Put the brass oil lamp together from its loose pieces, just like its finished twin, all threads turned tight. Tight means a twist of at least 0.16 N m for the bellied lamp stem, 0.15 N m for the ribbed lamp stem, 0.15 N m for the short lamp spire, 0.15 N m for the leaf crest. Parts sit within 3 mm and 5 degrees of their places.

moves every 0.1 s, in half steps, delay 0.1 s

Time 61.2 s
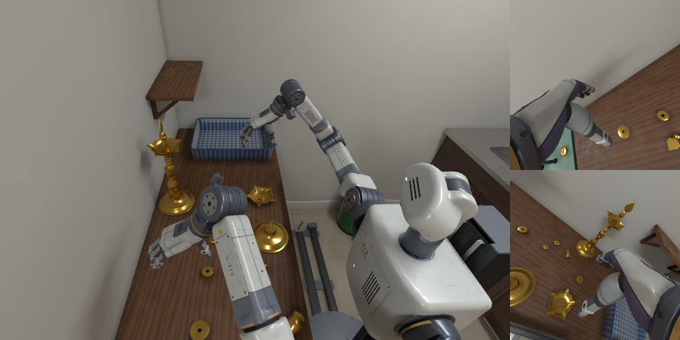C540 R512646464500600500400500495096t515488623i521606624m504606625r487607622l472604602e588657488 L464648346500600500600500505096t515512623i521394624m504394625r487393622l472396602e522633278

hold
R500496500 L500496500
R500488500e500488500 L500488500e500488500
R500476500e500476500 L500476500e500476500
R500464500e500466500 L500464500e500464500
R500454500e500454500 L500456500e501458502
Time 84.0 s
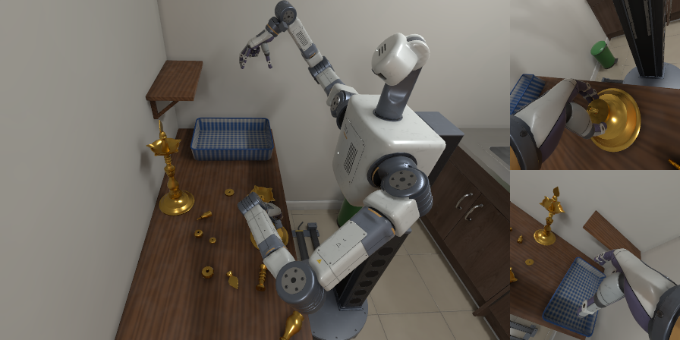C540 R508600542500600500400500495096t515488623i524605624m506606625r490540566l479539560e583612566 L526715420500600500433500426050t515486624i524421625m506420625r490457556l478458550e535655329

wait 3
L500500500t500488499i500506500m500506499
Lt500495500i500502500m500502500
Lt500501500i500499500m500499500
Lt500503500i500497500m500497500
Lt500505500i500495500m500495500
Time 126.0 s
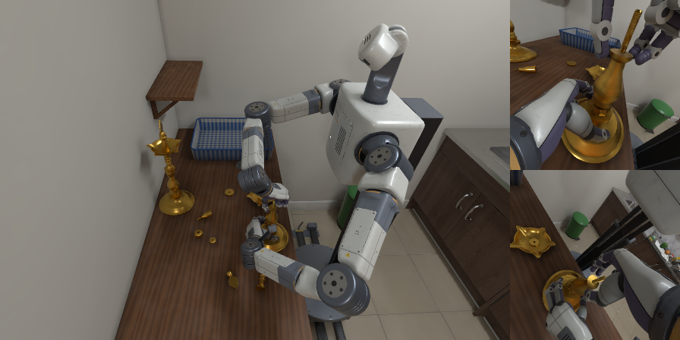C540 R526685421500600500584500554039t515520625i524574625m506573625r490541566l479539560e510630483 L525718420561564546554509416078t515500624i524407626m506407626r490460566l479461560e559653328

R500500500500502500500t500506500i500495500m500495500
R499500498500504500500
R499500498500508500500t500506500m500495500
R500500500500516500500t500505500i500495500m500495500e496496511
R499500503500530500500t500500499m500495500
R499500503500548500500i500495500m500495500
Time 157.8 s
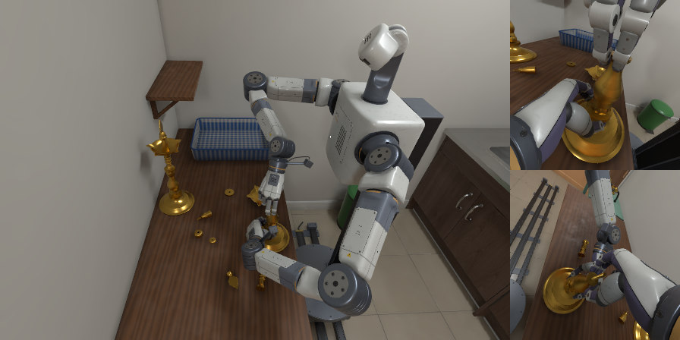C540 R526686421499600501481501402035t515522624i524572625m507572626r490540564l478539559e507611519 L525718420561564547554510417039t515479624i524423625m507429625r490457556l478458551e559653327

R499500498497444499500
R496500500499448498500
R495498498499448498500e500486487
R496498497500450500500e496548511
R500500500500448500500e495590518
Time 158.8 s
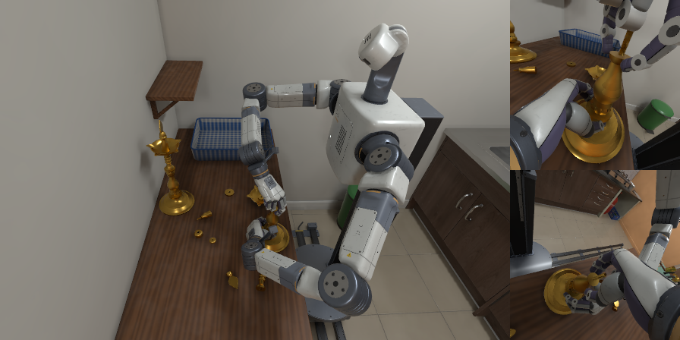C540 R526686421500600500583500444035t515522624i524572625m507572626r490540566l478539559e507627511 L525718420561564547554510417039t515480624i524423625m506429625r490457556l478458551e559653327

R497500499500390500500
R498500501500390500500
R498502501501390502500e514508403
R498502501501388502500
R498500501501418502500
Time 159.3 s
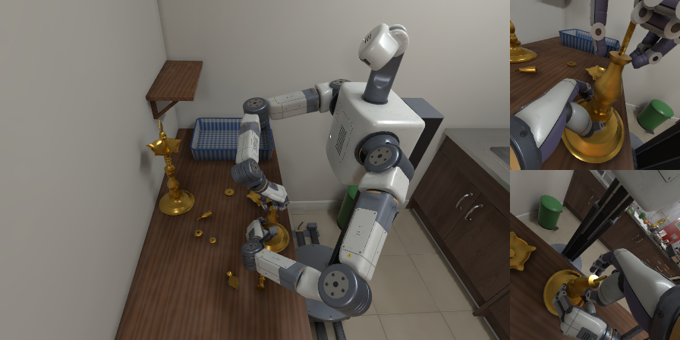C540 R526686420501600499592499539035t515522624i524572625m507572626r490540566l478539559e509630487 L525718419561564547554510417039t515480624i524423625m506429625r490457556l478458551e559653327

R498500501501460502500
hold
hold
hold
hold
hold
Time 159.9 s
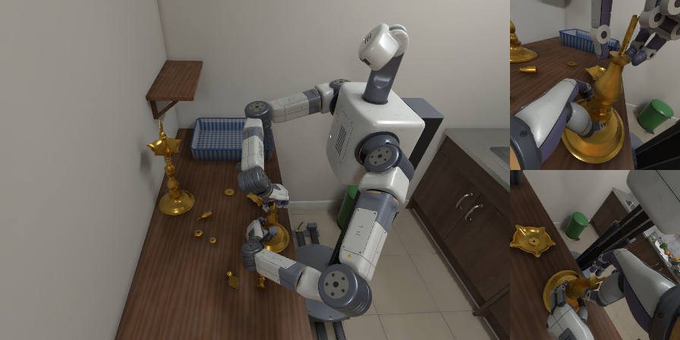C540 R526686420501600500584500554035t515522624i524572625m507572626r490540566l478539559e510629483 L525718419561564547554510417039t515480624i524423625m506429625r490457556l478458551e559653327

R496502502
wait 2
Ri500499500m500498500
R499500503500502500500t500504500i500495500m500494500
R499500503500506500500
R498500501500510500500t500504500i500495500m500494499
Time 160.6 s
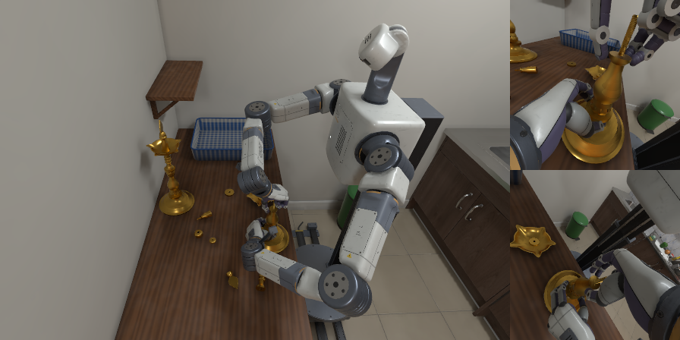C540 R525686421500600500585500552028t515525624i524568625m507568626r490540566l478539559e510629483 L525718419561564547554510417039t515480624i524423625m506429625r490457556l478458551e559653327

R500500500500514500500t500504500i500495500m500499499
R498500501500530500500i500495500
R498500501500548500500t500499500i500495500e492502539
R499500503500576500500i500495500m500499500
R499500503498596501500t500502500i499500500
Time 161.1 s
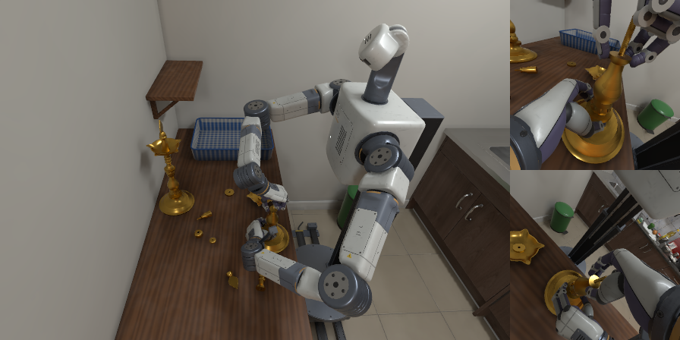C540 R525686421500600501598500519025t515526624i525562626m507569626r490540566l478539559e509630491 L525718419561564547554510417039t515480624i524423625m506429625r490457556l478458551e559653327

R498500501498608501500t500508499i499498499m499496499r500500499l500500499e493514598
R497500499500610500500t501512497i498496498m499493497r500500497l501500497
R499500498500500500500t501512497i499493498m499492497 L499500498500500500500
Rt501510497m500491497r500500497
Ri499494498m500491497r500500497l501500498
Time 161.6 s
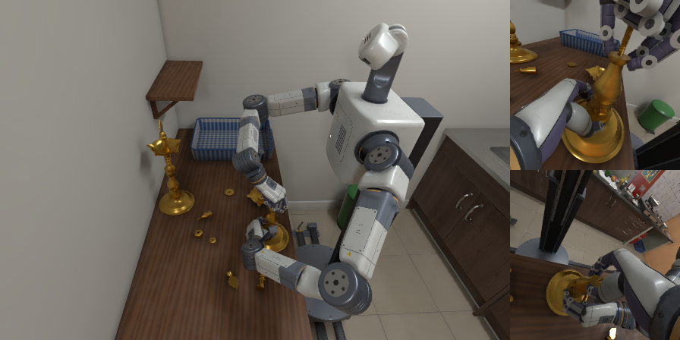C540 R526686421500600501598500481019t518531624i524561625m506568625r490540563l479539557e508633502 L525718419561564548554511417039t515479624i524423625m505428625r490457556l478458551e560653327

R498500496t497509498m500493498l500500498
Rr500500497l500500498
Rt496509498r500500497l500500498
R496500497500504500500t498518494i498491497m500488496l500501498
R496500495500514500500t499525490i498488496m500485494r500501498
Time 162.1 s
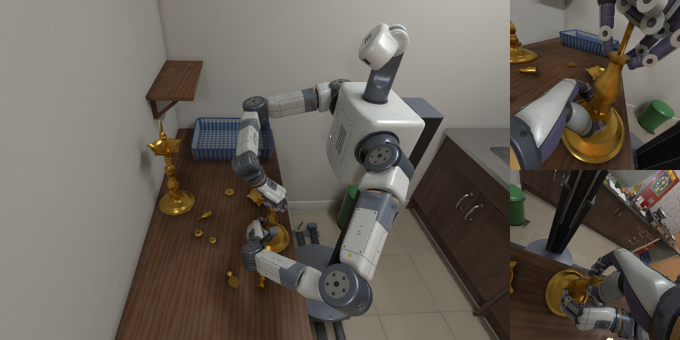C540 R526686421500600501598500480019t517531624i524561625m506568626r491540559l479540553e508633502 L525718419560564548554511417039t515480624i524423625m505428625r490457556l478458551e560653327

R496500495498522501500m499484494l500501498e498496514
R496500495498524501500t499525490i498486495m499483493r499501499
R496500495498524501500r499501499l500501499
R497500495500524500500m499482493l500501499
R496500495500524500500i497489496r500501499
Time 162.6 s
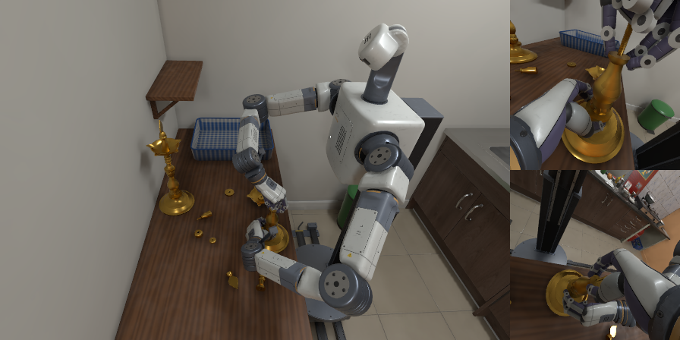C540 R526686421500600501592500460017t515532624i525559625m507569626r490541557l478541551e508633507 L525718419561564547554510417039t514480624i524423625m505428625r490457556l478458551e560653327

R496500495498524501500
R495500494498520501500
R495500494499514503500r500501499 L499502503
R495500494499510503500
R495500494498510501500
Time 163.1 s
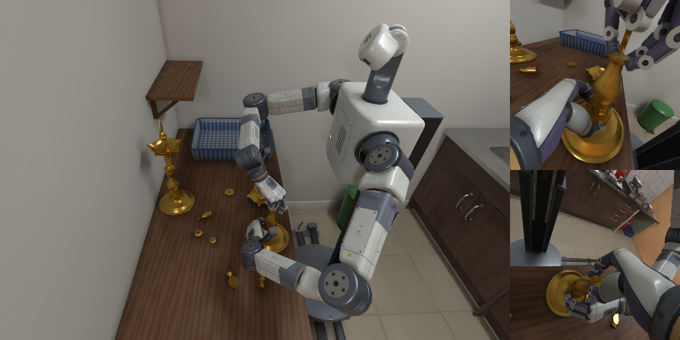C540 R526686421500600501585501447017t515532624i524559625m507569626r490542556l478542551e508633511 L525718419561564547554510416039t514480624i524423625m505428625r490457556l478458551e559653327

R495500494498510501500
R495500494500508500500
R495500494500512500500e498490505
R494500492499518503500
R493500494499524503500
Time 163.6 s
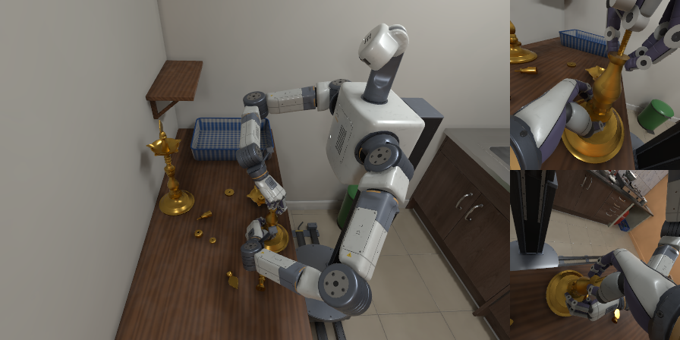C540 R526686421500600501579501438017t515532624i524559625m506568626r490543556l478542551e508632514 L525718419561564547554510417039t514480624i524423625m505428625r490457556l478458551e559653327

R493500494498526501500
R493500494498526501500
R493500494499524503500
R493500494499524503500
R491500495498526501500
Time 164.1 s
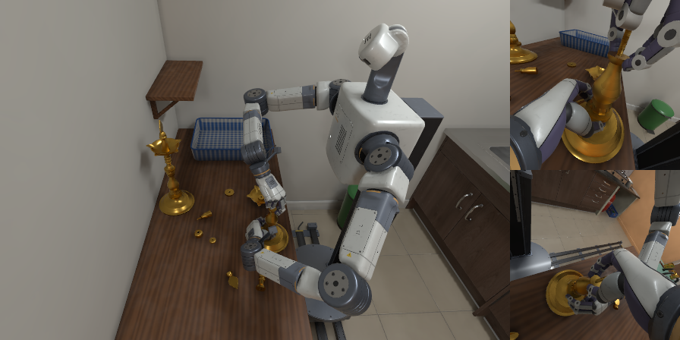C540 R526686421500600501564501423017t514532624i524559625m507569626r490543556l478542551e509631518 L525718419561564547554510416039t514479624i524423625m505428625r490457556l478458551e559653327

R491500495498526501500
R491500495501524502500t503526489
R491500495501520502500
R489500496499514503500
R490500498499510503500
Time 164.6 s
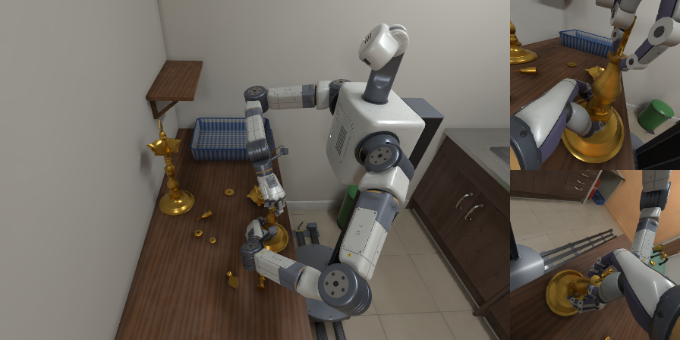C540 R527686421500600501549500413017t515532623i524559625m506569626r490543556l478542551e509630521 L525718419561564547554510416039t514479624i524423625m505428625r490457556l478458551e559653327

R490500498499510503500
R490500498500510500500e499490503
R490500498500510500500
R490500498499512503500
R490500498499518503500
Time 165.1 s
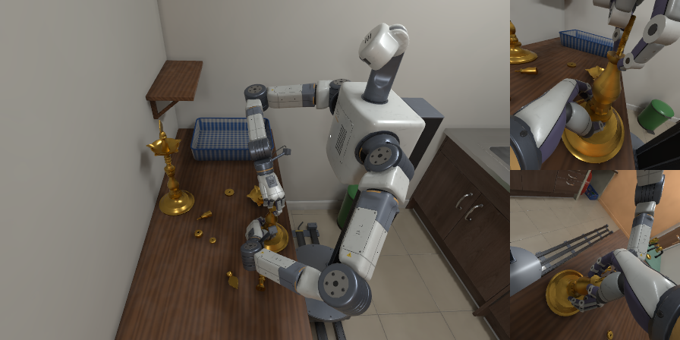C540 R527686421501600500541500409017t515532623i524559625m506569626r490543556l478542551e509629523 L525718419561564547554510417039t514479624i524423625m505428625r490457556l478458551e559653327

R490500498501524502500
R490500498501524502500
R490500498499520503500 Lt504470492i498515497m500517494
R488500499499516503500
R488502499501512502500
